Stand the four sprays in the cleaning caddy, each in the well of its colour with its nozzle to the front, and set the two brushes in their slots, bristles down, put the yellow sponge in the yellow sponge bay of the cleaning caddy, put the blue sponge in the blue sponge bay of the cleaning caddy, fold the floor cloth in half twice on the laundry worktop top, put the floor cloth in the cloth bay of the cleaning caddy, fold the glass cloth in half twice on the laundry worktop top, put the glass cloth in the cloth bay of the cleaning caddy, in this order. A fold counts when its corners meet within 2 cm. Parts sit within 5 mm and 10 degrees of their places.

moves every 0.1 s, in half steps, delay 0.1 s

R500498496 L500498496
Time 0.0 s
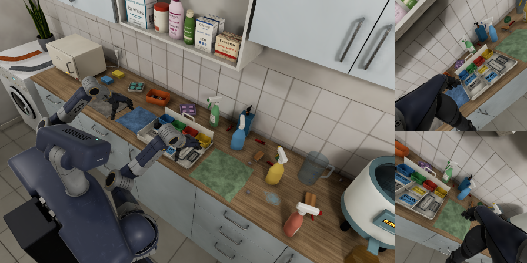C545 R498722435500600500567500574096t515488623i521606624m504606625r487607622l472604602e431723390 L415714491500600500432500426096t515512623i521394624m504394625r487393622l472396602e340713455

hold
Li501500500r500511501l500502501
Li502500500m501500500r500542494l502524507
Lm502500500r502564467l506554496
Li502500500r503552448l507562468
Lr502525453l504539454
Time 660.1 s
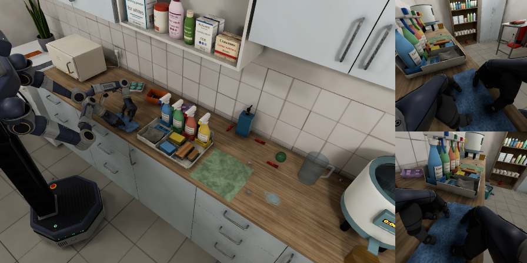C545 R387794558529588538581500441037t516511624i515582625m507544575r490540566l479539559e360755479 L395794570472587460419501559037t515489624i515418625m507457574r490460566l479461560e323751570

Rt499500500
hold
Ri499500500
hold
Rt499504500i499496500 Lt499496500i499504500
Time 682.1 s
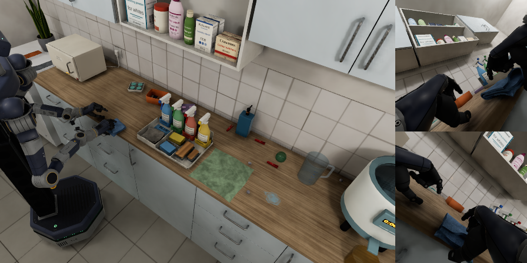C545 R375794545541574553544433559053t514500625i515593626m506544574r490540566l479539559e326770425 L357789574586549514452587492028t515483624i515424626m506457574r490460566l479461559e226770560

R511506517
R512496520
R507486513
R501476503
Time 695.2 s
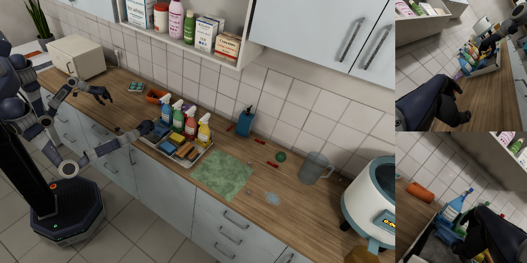C545 R441774526539576553544435562027t515517624i515576625m506543574r490540566l479539560e355757430 L367765574543590499410543502028t515483624i515424626m506457574r490460566l479461559e274780543

R474450468e496470455
R482466479
R489482490
hold
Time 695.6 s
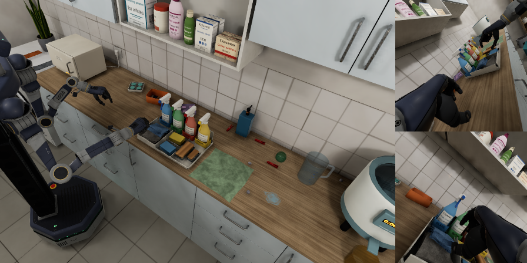C545 R436764519539576553544435561027t515517624i515576625m506543574r490540566l479539560e353751419 L366765574543590499410543502028t515483624i515424626m506457574r490460566l479461559e274780543

hold
R495506509493502501500t500504500i500497500
R493516517485504503500i500496500
R493522521480504503500t500504500
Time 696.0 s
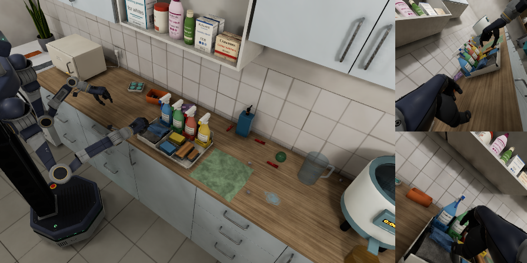C545 R435764519538577551545436563027t515518624i515576625m506543574r490540566l479539560e354749419 L367765574543590499410543502028t515483624i515424626m506457574r490460566l479461559e274780543

R493526521478506504500t500504500i500497500
R493526521478506504500i500497500
R494524520478506502500t500503500
R494526520478506502500t500503500i500497500
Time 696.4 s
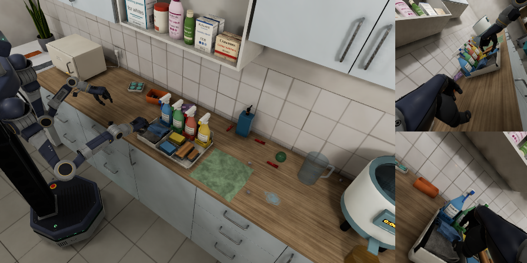C545 R434770523537585536549449570020t515523624i516572625m506543574r490540566l479539560e358748423 L367765574543590499410543502028t515483624i515424626m506457574r490460566l479461559e274780543

R494526520478506504500t500503500i500497500
R494524520480506503500t500504500
R495522518483504502500i499497500
R497524514487502502500t499504500i499497500
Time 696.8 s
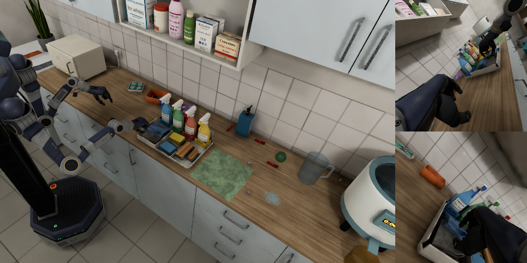C545 R434776527536591521554462575015t515526624i516568625m506543574r490540566l479539560e361750430 L366765574543590499410543502028t515483624i515424626m506457574r490460566l479461559e274780543

R499524511491502500500t500503500
R499524511496502500500t500504500i500496500
R502524510t500503500i500496500
R504520509t500503500i500496500
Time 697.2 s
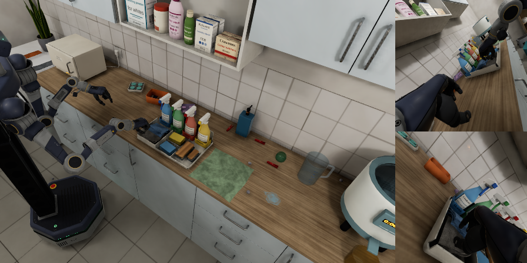C545 R434782529535593513556468577009t515530624i515566625m506543574r490540566l479539560e363750435 L366765574543590499410543502028t515483624i515424626m506457574r490460566l479461559e274780543

R506516510498500499500t500503500i501496500
R505508512t500504500i501496500
R507502513i501496500
R507498513t500504500i500496500
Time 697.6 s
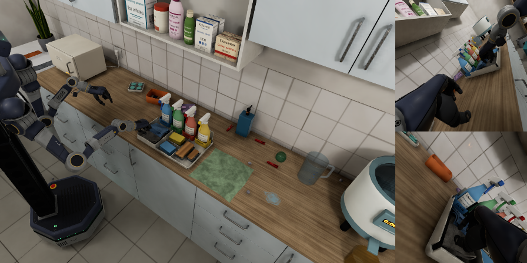C545 R436786532535593513556468577003t515534624i516561625m506543574r490540566l479539560e364751438 L366765574543590499410543502028t515483624i515424626m506457574r490460566l479461559e274780543

R505498512t500504500i500496500e513488509
R505498512t500504500i500496500e513488509
R508498511t499504500i500496500e509492514
R508498511t499504500i500496500
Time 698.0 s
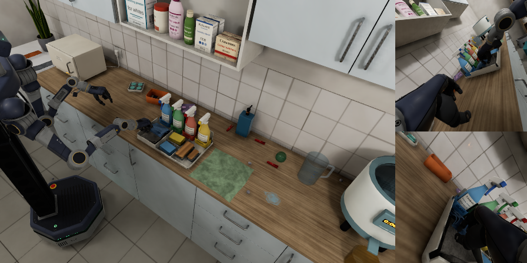C545 R438786534535593513556468577000t515538624i516556625m506543574r490540566l479539560e366749440 L366765574543590499410543502028t515483624i515424626m506457574r490460566l479461559e274780543

R506496510t500504500i501496500
Rt500505500i500495499
R499498502t500506500i501494499
hold
